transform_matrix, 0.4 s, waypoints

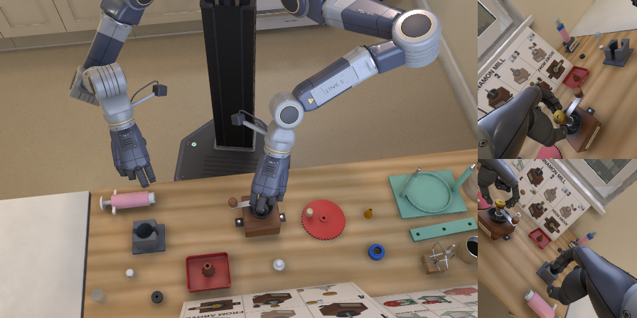R 485 -140 995, 0 0 -100, 91 41 0, 33, tips 15 23 124, 24 70 125, 7 70 125, -10 40 66, -21 39 60. L 502 141 944, -1 0 -100, -98 22 1, 32, tips 15 -23 124, 23 -70 125, 6 -70 125, -10 -41 66, -21 -39 59. Base. Camera 995 147 1929, -51 -6 -85, -9 100 -2
right matrix: -0.406 0.914 -0.003 0.485 0.914 0.406 0.000 -0.140 0.001 -0.003 -1.000 0.995; gripper: 0.033; thumb: 0.015 0.023 0.124; index: 0.024 0.070 0.125; middle: 0.007 0.070 0.125; ring: -0.010 0.040 0.066; little: -0.021 0.039 0.060
left matrix: -0.222 -0.975 -0.007 0.502 -0.975 0.222 0.001 0.141 0.001 0.007 -1.000 0.944; gripper: 0.032; thumb: 0.015 -0.023 0.124; index: 0.023 -0.070 0.125; middle: 0.006 -0.070 0.125; ring: -0.010 -0.041 0.066; little: -0.021 -0.039 0.059
base: 0.000 0.000 0.000

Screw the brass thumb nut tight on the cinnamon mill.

right matrix: -0.406 0.914 -0.002 0.485 0.914 0.406 0.000 -0.141 0.001 -0.002 -1.000 0.996; index: 0.024 0.071 0.125
left matrix: 0.557 -0.831 -0.006 0.503 -0.831 -0.557 -0.001 0.140 -0.002 0.005 -1.000 0.944
